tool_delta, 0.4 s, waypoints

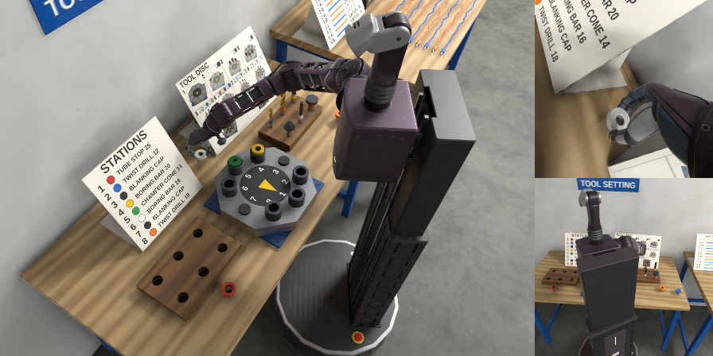R -229 1159 1005, 0 100 0, -100 0 -3, 35, tips 13 14 104, 21 61 105, 6 61 105, -8 34 51, -18 33 46. Base. Camera 1997, 1 79 61, 100 -1 0

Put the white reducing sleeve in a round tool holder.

R508495414499500499485t503528492i497485496m499486495r500501497l500501497
